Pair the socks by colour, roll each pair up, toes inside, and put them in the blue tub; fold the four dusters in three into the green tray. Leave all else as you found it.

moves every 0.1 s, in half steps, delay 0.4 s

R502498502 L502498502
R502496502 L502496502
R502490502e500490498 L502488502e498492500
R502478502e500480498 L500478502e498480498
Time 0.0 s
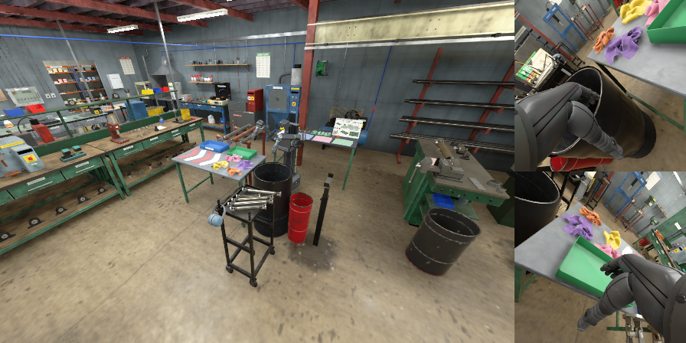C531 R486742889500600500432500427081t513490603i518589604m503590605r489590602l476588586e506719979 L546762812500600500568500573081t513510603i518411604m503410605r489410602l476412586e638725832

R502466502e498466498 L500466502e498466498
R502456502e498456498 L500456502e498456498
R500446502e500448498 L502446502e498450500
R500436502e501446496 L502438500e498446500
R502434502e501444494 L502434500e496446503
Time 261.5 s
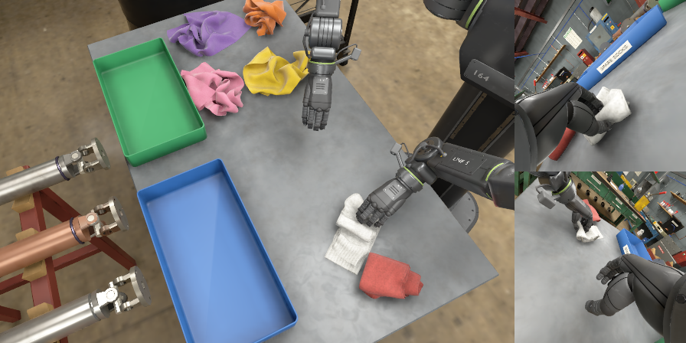C562 R536690390500600500489500401040t513513604i517566605m504566606r490566602l477568592e553635485 L561711333470593478575538554016t513473605i517445606m504444605r489453604l476455592e616626306

hold
Li499511497
hold
hold
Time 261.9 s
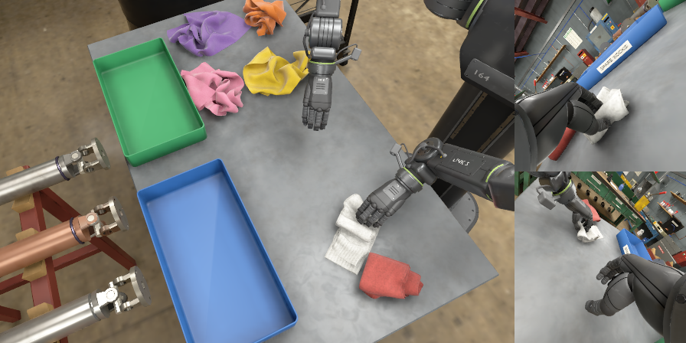C562 R536690390500600500489500401040t513513604i517566605m504566606r490566602l477568592e553635485 L561711333470593478575538554011t513469604i518446606m504445605r489451603l477452592e616627306

L503496506507498493500e510506487
L504486513513496484500e518502476
L504476518520492477500e520492474
Re499498499 L506470523522490472500m500503500r501502499
L507466527525488472500
L510466532527488470500t501488496e503462500
L509466531528486469500e500460506
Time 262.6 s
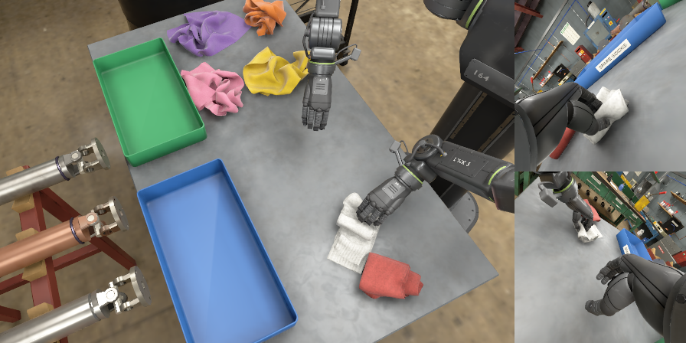C562 R536690390500600500489500401040t513513604i517566605m504566606r490566602l477568592e553635485 L561709335477596483577529557009t513468604i517447606m504447604r489452602l477452592e618627304

L506468525529484467500
L503474514531484469500
R503498500 L499476504532484470500
L497482497531484471500
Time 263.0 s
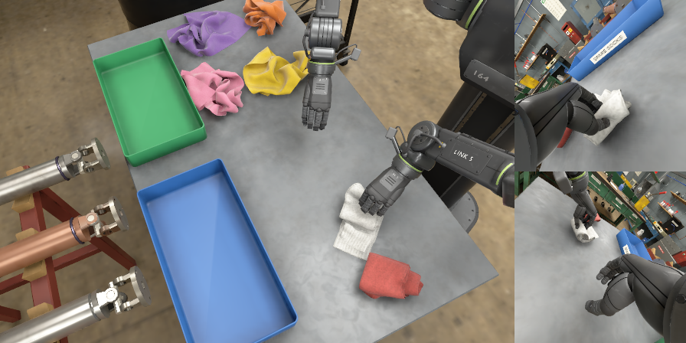C562 R536690390500600500489500401040t513513604i517566605m504566606r490566602l477568592e553635485 L563705339492600494576509565008t513469604i517448606m503447605r490453602l477452592e619624302

L494484497528486474500
L494488494525488477500
L491490494521490481500
L494494494514492489500
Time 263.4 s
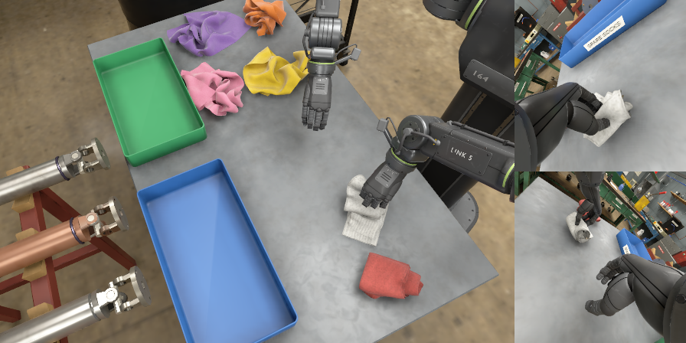C562 R536690390500600500489500401040t513513604i517566605m504566606r490566602l477568592e553635485 L563700342511599513568483571008t513469604i518449606m503448605r490453602l477452592e620620302

hold
hold
hold
L500498511500506500500
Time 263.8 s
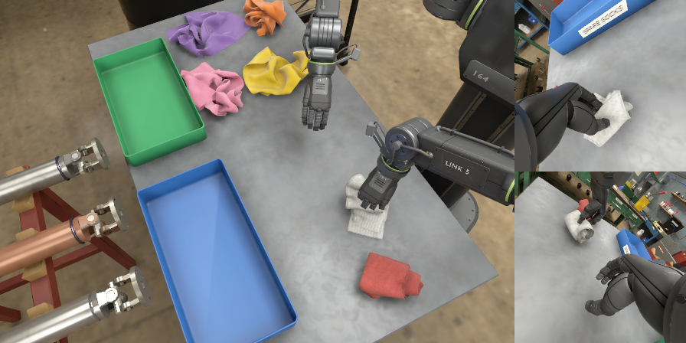C562 R536690390500600500489500401040t513513604i517566605m504566606r490566602l477568592e554635485 L562698342523593529559463572008t513469604i518449606m503448605r490453602l477452592e621622300

L496498524500514500500e486494517
L495498537500520500500e480494523
L492498542500524500500e478500526
L490496547500526500500e480514523
L490496547500528500500e483532517
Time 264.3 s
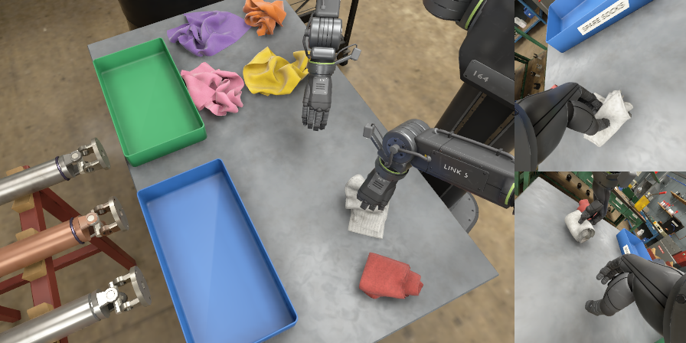C562 R536690390500600500489500401040t513513604i517566605m504566606r490566602l477568592e554635485 L562698342523593530559462572008t513469604i518449606m503448605r490453602l477452592e621623300

L490496544500526500500e485536516
Re499496499 L495496537500520500500e486528517
L497500525500512500500e490516513
Le494512506
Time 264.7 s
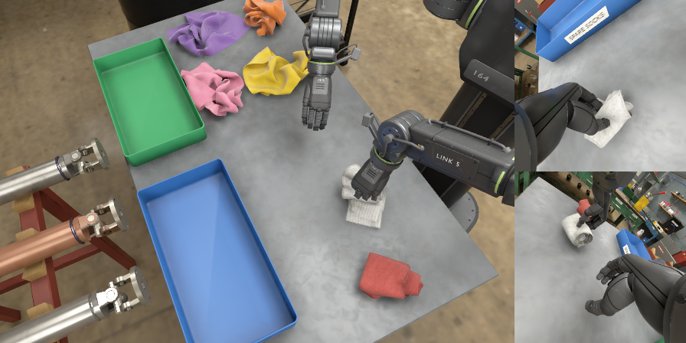C562 R536690390500600500489500401040t513513604i517566605m504566606r490566602l477568592e554635485 L560698349527593526567462563008t513469604i518449606m503448605r490453602l477452592e618622304

Re499502499
hold
hold
hold
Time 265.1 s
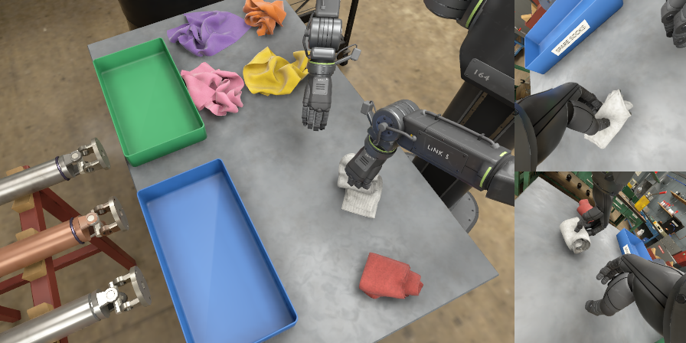C562 R536690390500600500489500401040t513513604i517566605m504566606r490566602l477568592e553635485 L559698355531592522575462554008t513469604i517449606m503448605r490453602l477452592e615627306

hold
L501500490504496496500
L498500479510490490500
L494502469515484484500
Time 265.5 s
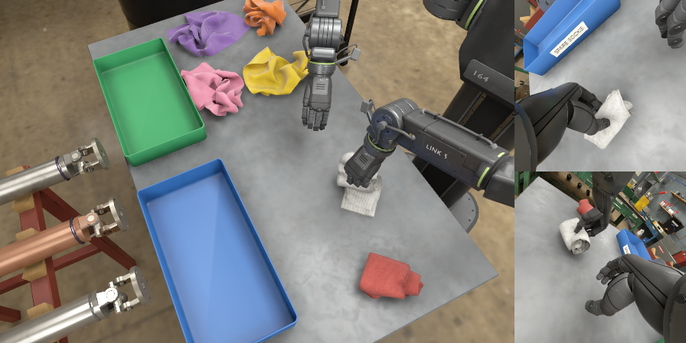C562 R536690390500600500489500401040t513513604i517566605m504566606r490566602l477568592e553635485 L558697356531593522575462554008t513469604i517449606m503448605r490453602l477452592e615628306

L493502462518480481500
L491504458521476479500
L491506455522474477500
L491508452524474476500
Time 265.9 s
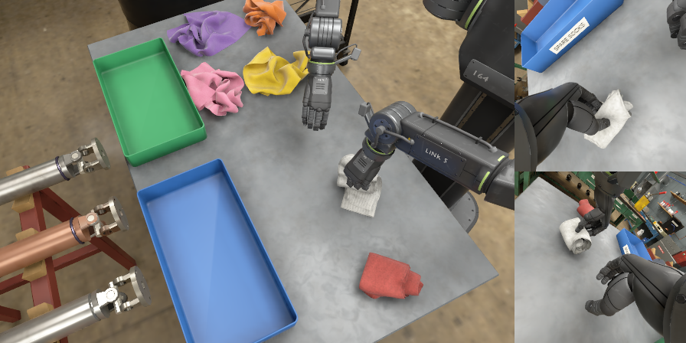C562 R536690390500600500489500401040t513513604i517566605m504566606r490566602l477568592e554635485 L558698354533591526572458555008t513469604i517449606m503448605r490453602l477452592e616629306

L490510451524476479500e503520500
L490514448522476480500e499516504
L490520448522476483500e496518507
L490524451521478484500e494522511
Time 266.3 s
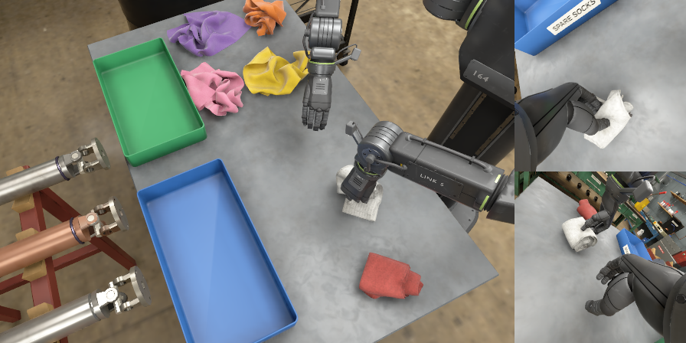C562 R536690390500600500489500401040t513513604i517566605m504566606r490566602l477568592e554635485 L556698347540581542557442558008t513469604i517449606m503448605r490453602l477452592e617633304

L490526453521480487500e490526516
L491526458518482487500e487524521
L494522463515484490500e485514521
L497516477510490493500e489508520
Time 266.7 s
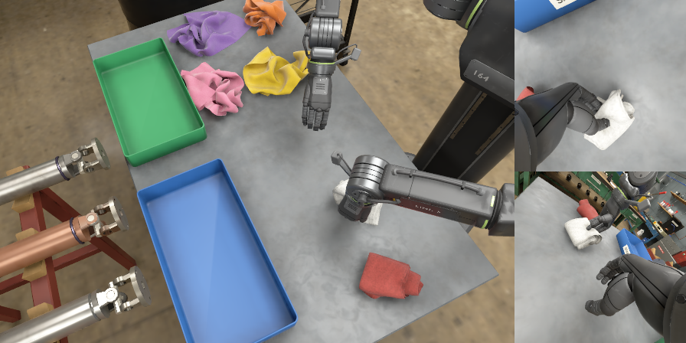C562 R536690390500600500489500401040t513513604i517566605m504566606r490566602l477568592e554635485 L554701339542569559541428556008t512469604i518449606m503448605r490453602l477452592e618637304

L500506489504494499500
hold
hold
hold
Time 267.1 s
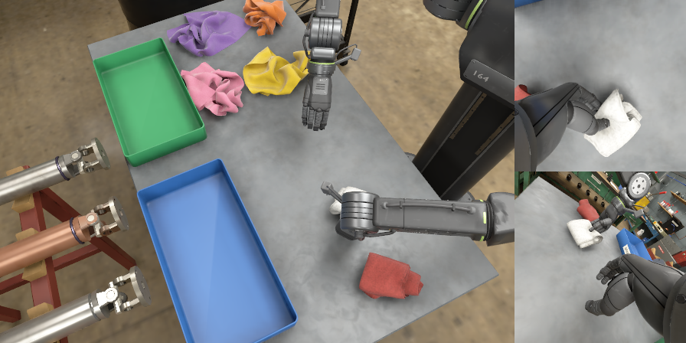C562 R536690390500600500489500401040t513513604i517566605m504566606r490566602l477568592e554635485 L552705332540559570529419551008t512469604i518449606m503448605r490453602l477452592e616640307

Lt501490497i500507498m500500499r500499500l500499500
L503498500499500499500t501499499i500500499m500496500r500494501l499493501
L501496499t500510500i500492500m500492501r500489500l500488500
L501494496497500500500t500514500i500490500m500492501r500492500l499487500
L499492493494500503500t500514500i500491500r500492500l500491499
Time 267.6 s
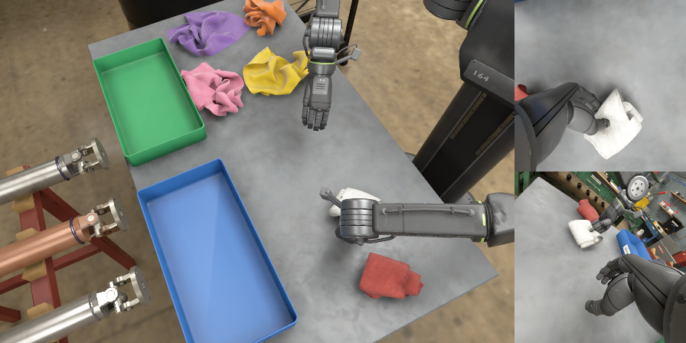C562 R536690390500600500489500401040t513513604i517566605m504566606r490566602l477568592e554635485 L552705331539558572528418550008t512469604i518449606m503448605r490453602l477452592e616641308

L499492490493500504500t500507500r500495500l501495500
L497492489487500507500i500499500r500496500l501498500
L497490489482500510500
L496486487475500514500e511478483
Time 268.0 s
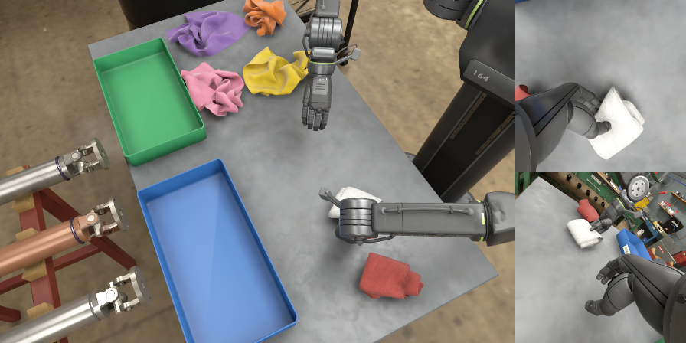C562 R536690390500600500489500401040t513513604i517566605m504566606r490566602l477568592e554635485 L552705331539558571528419551023t512477604i518442606m503441605r490443602l476441592e615640308

L494482489469500517500t500499500e513478482
L496478490465500521500e510460482
Re499502499 L499474493461500523500e507442487
L501470499461500523500e503430494
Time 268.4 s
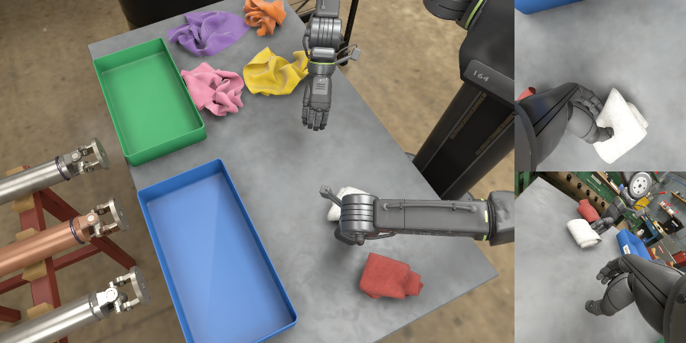C562 R536690390500600500489500401040t513513604i517566605m504566606r490566602l477568592e554635485 L551704329537564567531423556033t512484604i518438606m503438605r490438602l477436592e616638307

L504464501459500522500
L507460507462500522500
L509460508465500519500e500454506
L507470507476500513500
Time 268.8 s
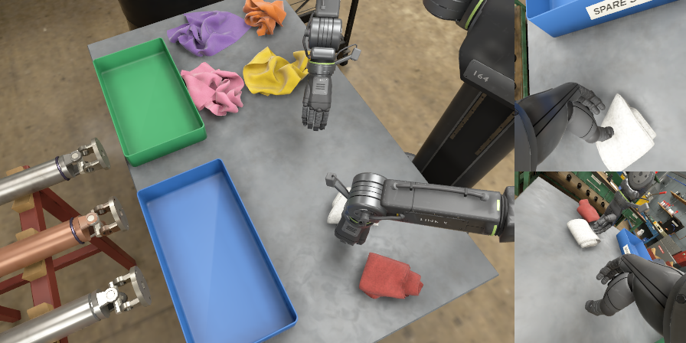C562 R536690390500600500489500401040t513513604i517566605m504566606r490566602l477568592e554635485 L549702327529580552539440570032t512483604i518438606m503438605r490438602l477436592e618631303

hold
hold
hold
hold
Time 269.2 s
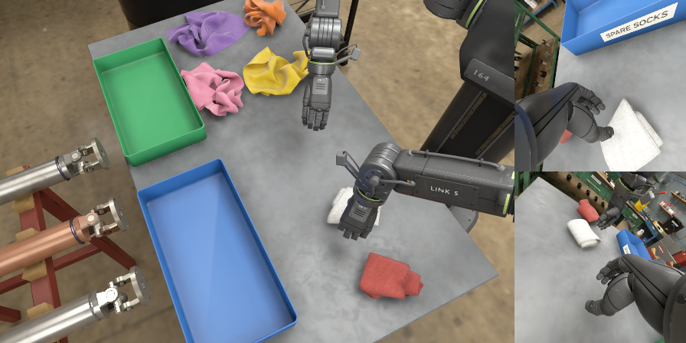C562 R536690390500600500489500401040t513513604i517566605m504566606r490566602l477568592e554635485 L549696327518593532545463582032t512483604i518438606m503438605r490438602l477436592e619620303

R511496486500502500500t500494500i500505500m500505500r500505500l500506500 L510494487499498501500t500505500i500495500m500495500r500495500l500495500
R520492472t500489500i500511500m500511500r500511500l501509499 L515488473494496503500t500511500i500489500m500489500r500489500l500489500
R528490457500504500500t500484500i500515500m500516500r500514500l501511498 L521484459493494504500t500516500i500485500m500485500r500485500l500488499
R532488450500506500500t500483499i500517499m500517499r500514500l500511496 L524482453490494504500t500518500i500484500m500483500r500485500l500488497
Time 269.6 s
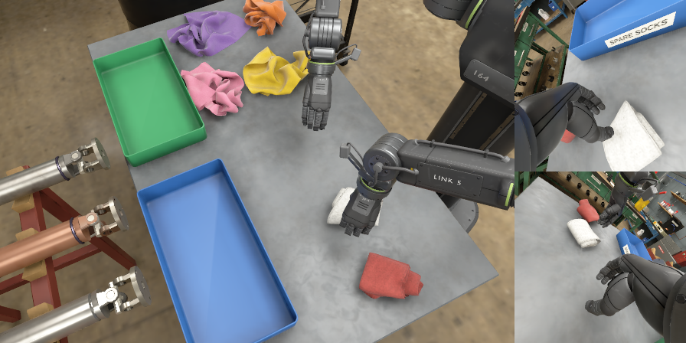C562 R536690390500600500489500401040t513513604i517566605m504566606r490566602l477568592e554635485 L549694327515595527546469583032t512483604i518438606m503438605r490438602l477436592e619618303

R534490446500506500500t500486499i500513499m500513500r500513500l500510495 L525484452490494504500t500517499i500484499m500483500r500486500l501490496
R535492442499506501500m500508500l499508496 L526484450489494506500t500512498i500489498m500488499r500487500
R536494437499508501500m500503500r500505500 L526486450487492507500l500493497
R538494433499508501500l500502499 L528488449486492506500i500498499l499495497
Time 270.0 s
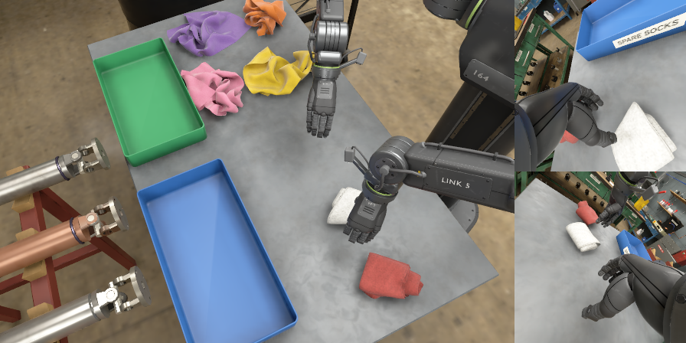C562 R539689385500600500487500401067t513500605i517579605m504579606r490579602l477579590e550634482 L551692322513596525544472585058t512495605i518425606m503425606r489425603l477424591e621617301

R539494429500508500500 L526492453486492506500m500499500e521482487
R538496425500506500500e444474400 L526494453487492504500i500499500e520482489
R538500419500506500500e447474389 L527498456489494506500
R535504413499506501500e454480379 L528502457490494504500
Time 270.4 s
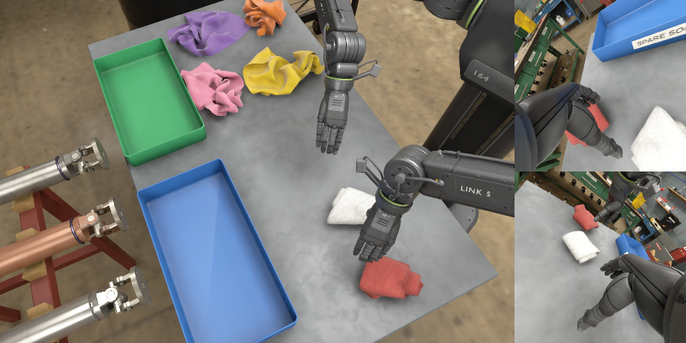C562 R544688375500600500483500402081t513489603i518589604m504589606r490590602l476588586e542630473 L555690313508598518541480589081t512510603i518412604m503411605r489410603l477415587e626614297

R536508409499506501500e462484370 L529506459490496504500
R535510408499508501500 L529510462492496503500
R532514411 L528512466492496503500
R529518419499506499500 L525516472492496503500
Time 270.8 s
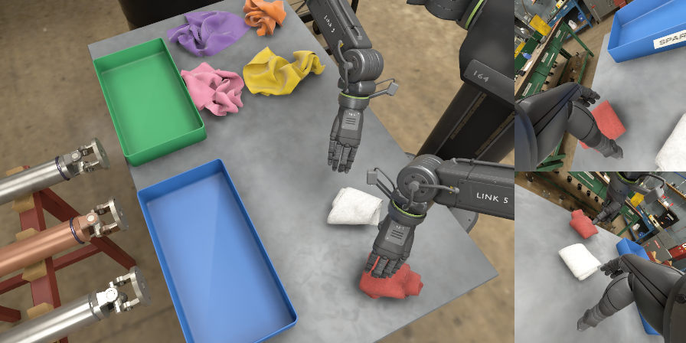C562 R550688362500600501479501402081t513489603i518589604m504589605r490590602l477588586e532626456 L559689305505599511538488592081t512510603i518410604m503410605r489409602l477414587e630611294

R523520431499506499500 L521518479492496503500
R519520443497506500500 L517520486492496503500
R515524462 L511522491492498503500
R511528474499504501500 L507526496493498501500
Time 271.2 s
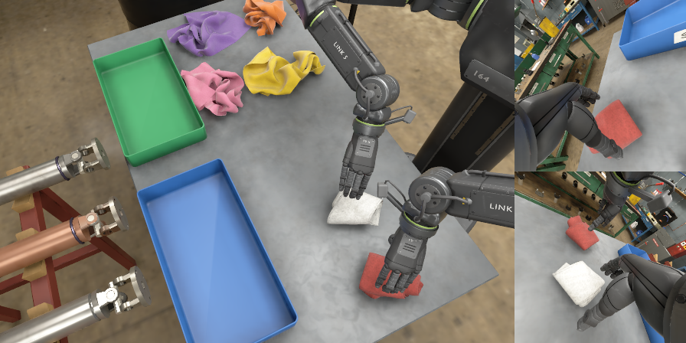C562 R556690346500600501475501403081t513489603i518589604m504589605r490590602l477588586e526624434 L564691298502600506536493593081t512510603i518411604m503410605r489409602l477414587e634610292

R508536486 L504534499
R506540491 L503540500
R504532496 L504532501
L501516501
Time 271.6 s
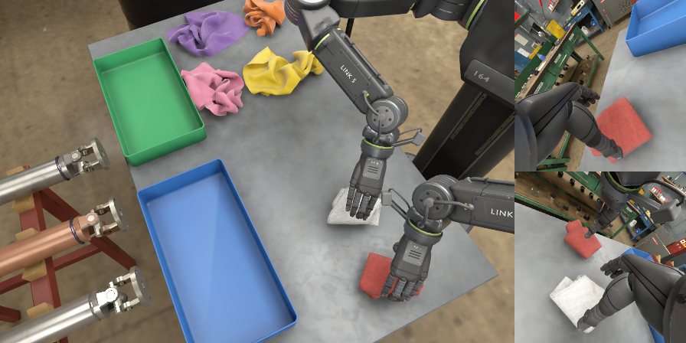C562 R559695336500600500472500404081t513489603i518589604m504589605r490590602l477588586e526628419 L566696295500600501534499594081t512510603i518411604m503410605r489409602l477414587e634613290

hold
L501500501
hold
hold
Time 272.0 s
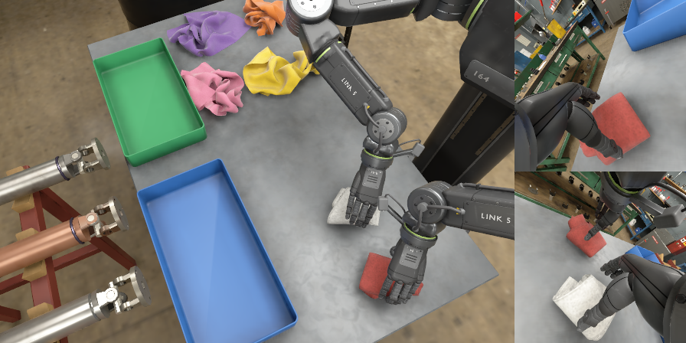C562 R559700335500600500471500404081t513489603i518589604m504589605r490590602l477588586e526631417 L566701295501600500534500594081t512510603i518411604m503410605r489409602l477413586e633616291

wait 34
R501514501e500502494 L503512500e494506503
R501528501 L503526500e489514506
R501538501 L501536501e492522503
R501540501 L501538501e497536497
R501540501 L503540500500500503500e501548493
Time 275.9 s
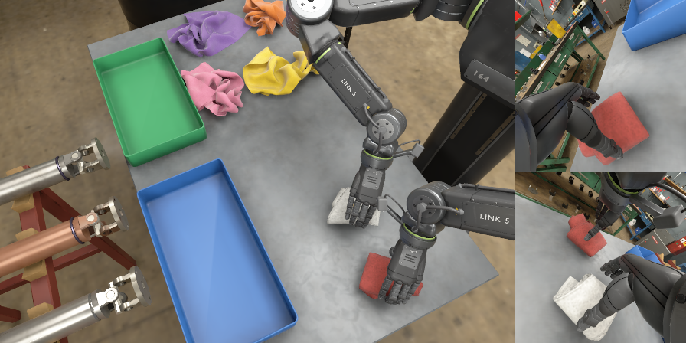C562 R559701335500600500471500404081t513489603i518589604m504589605r490590602l477588586e526632417 L566701295500600500534500594081t512511603i518411604m503410605r489409602l477413586e633617291

R501540501 L503538500e504544493
R501528501 L503526500e500532497
hold
hold
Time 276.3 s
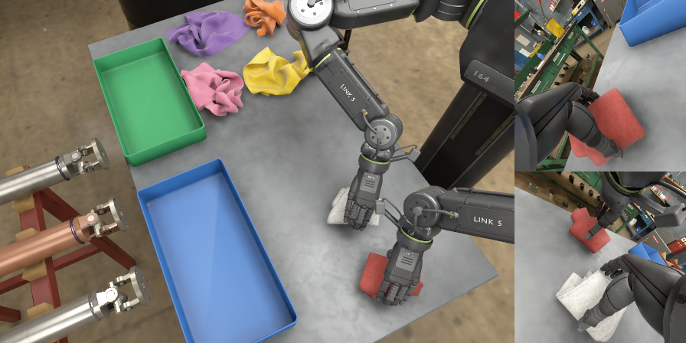C562 R559706335500600500471500404081t513489603i518589604m504589605r490590602l477588586e526634416 L566707295501600500534500594081t512511603i518411604m503410605r489409602l477413586e631620291

hold
hold
Rt500507501i500495501m500498499r500498500l500498501 L503500500t500493501i500505501m500503500r500503500l500502501
R503500497499498499500t500512501i500490501m500492500r500492500l500494503 L503500500499500499500t500487501i500511501m500508500r500508500l500506503
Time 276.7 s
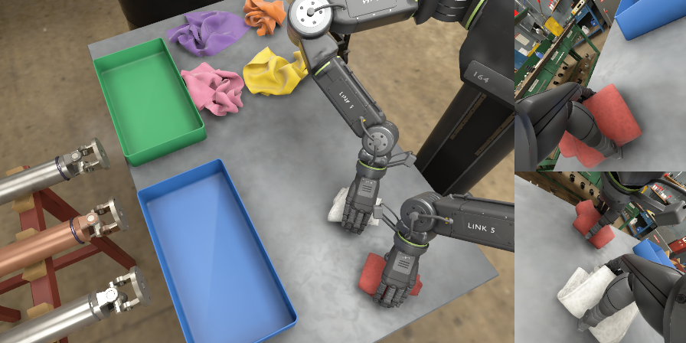C562 R559712335500600500471500404081t513489603i518589604m504589605r490590602l477588586e527638415 L566712295500600500534500594081t512511603i518411604m503410605r489409602l477413586e632626290

Rt500516501i500486501m500488500r500488500l500492504 Lt500483501i500514501m500513500r500512500l500510505
R501498499497500500500t500513500i500488500m500487500r500489500 Lt500485501i500512500m500513500r500510499l500512503
Rt500513500i500489500m500488500r500489500l500494503 L503498500499500501500t500486500i500512500m500512500r500511500l500512502
Rt500513500i500489500m500488500r500489500l500491502 Lt500488500i500512500m500512500r500511500l500511500
R503500500499500501500t500507500i500488500m500488500r500489500l500487502 Lt500490500i500512500m500512500r500512500l500505500
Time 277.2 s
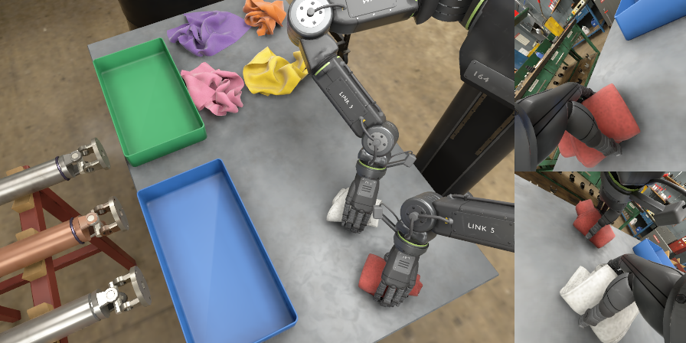C562 R559712335500600500471500404077t513495604i517583605m504586605r490587602l477585587e527638415 L566712295500600500534500594077t512504604i518417605m503414605r489413603l477417588e632626290

Rt500505500i500495500m500489500r500488500l500487500 L501500499497498500500t500497500i500505500m500510500r500512500l500505500
Rt500503500i500495500m500495500r500495500l500495500 Lt500498500i500505500m500505500r500505500l500504500
R501498499497500500500m500496500r500495500l500496500 Lt500497500m500503500r500504500
Rt500503500l500497500 L501498501499500501500t500499500i500501500m500501500r500503500l500502500
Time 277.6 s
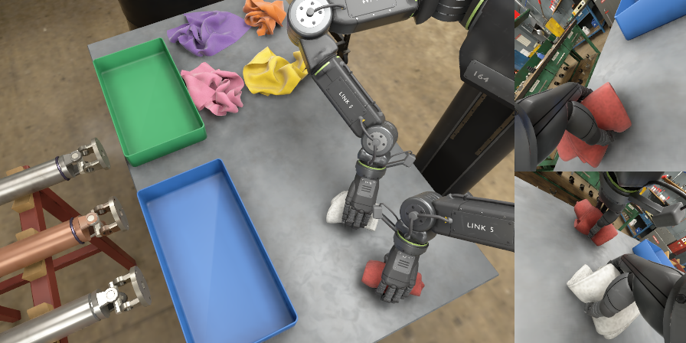C562 R559712335500600499471499404045t513511604i517568605m504570605r490572602l477576591e527638415 L566712295500600499534501594044t512488604i518432605m503430605r489428602l477432592e631626290

Rt500501500m500499500 L503498500t501495499i500503499m500502499r500507500l500506500
R503500500499500501500t500505499i500496499m500498499r500493500l500492500 Lt501490498i500506499m500504499r500507500l500506500
Rt500510498i500494499m500497499r500493500 L501500499499500501500
R503500500499500501500i500494499
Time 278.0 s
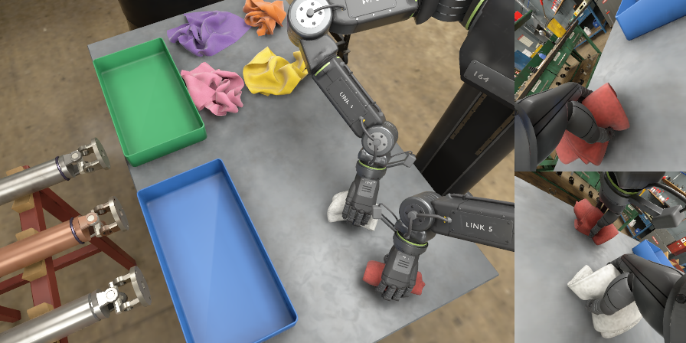C562 R559712334500600498471498404034t513515605i517561606m504561605r490563603l477565592e527638416 L566712295500600498533502594033t512484605i518439606m503439605r489438602l477438592e631626291

Rt500508499m500497500r500496499 L500500500497500500500i499503499m500502500r500502500l500503500
R500498500497500500500l501498500 Lt500499500r500502500
Rt500502500r500497500l501498500 L503498500497500500500t500500501i500501500
Rr500497500l500497500 L503498500t500501501
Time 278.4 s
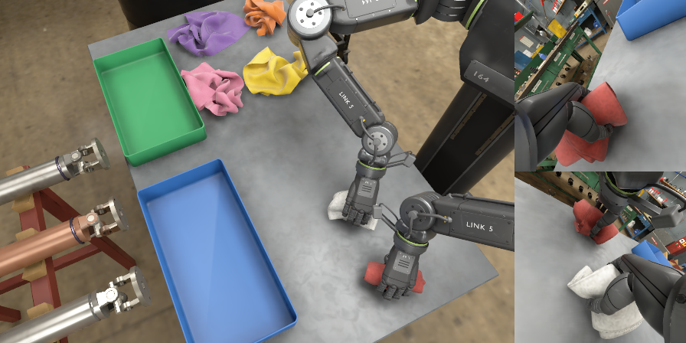C562 R559712334500600497471497404028t513518604i517557605m504559605r490556603l476557592e527639416 L566712295499600497533503594023t513478603i518443605m503442604r489445602l477443592e631626291

R503500500499500501500t499500500m500499500r500497500 L503498500499500501500r500502500l501501500
Ri500499500 Lm500501501l500502500
Rt499500500
Lt499499500
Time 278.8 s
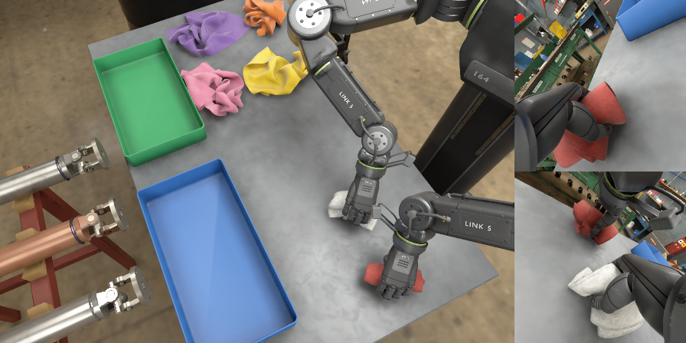C562 R559712334499600496471496404022t514522604i517555605m504557605r489554602l477554592e527639416 L566712295499600496533504594021t513478604i517444605m503444604r489447602l476446592e631626291

Lr500502500
Rt499501500 Li500502500l501501500
hold
Lm500501500
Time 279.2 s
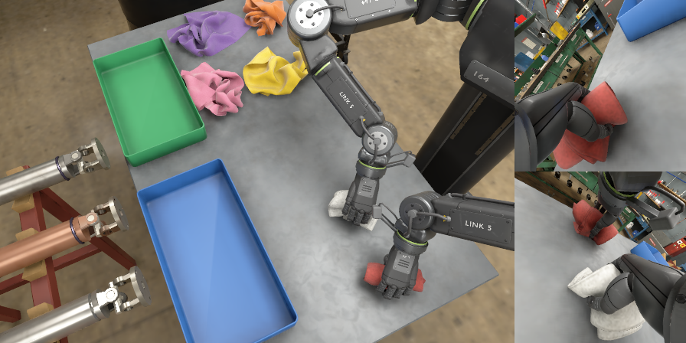C562 R559712334499600495471495404024t513519604i517555605m504556605r489552603l476552592e527640416 L566712294499600496533505594023t513479605i518444605m503444605r489449603l476447592e631626291

Rr500498499 Ll500501500
hold
R501488501t500501500 L501488501499502501500l500501500
R501470501497500500500 L503470500496504501500
R499450501496500501500 L503450500496504501500
R499436501494500503500 L504436499494506503500r500501499
R494426500494500503500e496458516 L504426496494506503500m500501500e516450496
R492422500494502503500e496452516 L507422493494508503500
R486420497494504503500 L508420489494510503500l500501500
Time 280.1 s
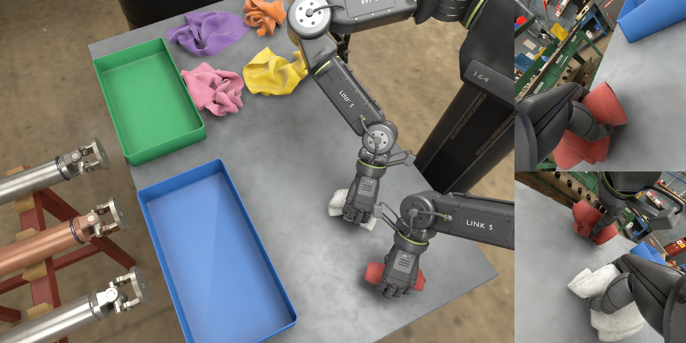C562 R559710334499600495471495404024t513518604i517554605m504556605r489551602l476552592e527639417 L566710294498600495534506594022t513480605i518445605m503445605r489450603l477449592e631625291

R479424493494504503500 L510424487494512503500
R476428490493504501500 L510430484494510503500
R473438490494504503500 L510438484494510503500
R479454493 L510454487i500502500
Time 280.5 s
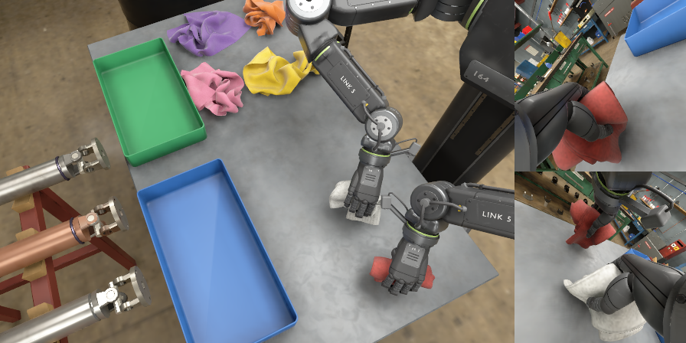C562 R558699334498600491471491405024t513518605i517554605m504556605r489551602l476552592e526632420 L566699294496600491537509592022t513480605i518445605m503446606r489451602l477449592e634617289

R487474496 L507474493497504500500
Lt500498500r500501500
hold
Lm500501500l500501500
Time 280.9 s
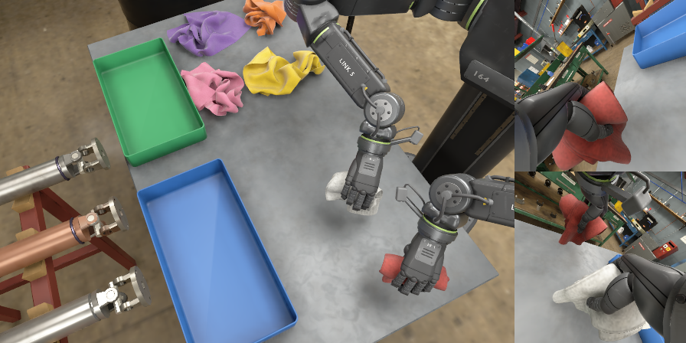C562 R554686332496599488469487406024t513518605i517554605m504556605r489551602l476552592e526626423 L568686291494599488543513589022t513480605i518445605m503446606r489451602l477449592e641609287

Lt500497500r500501500
hold
Li500502500
Lm500501500r500501500l500501500
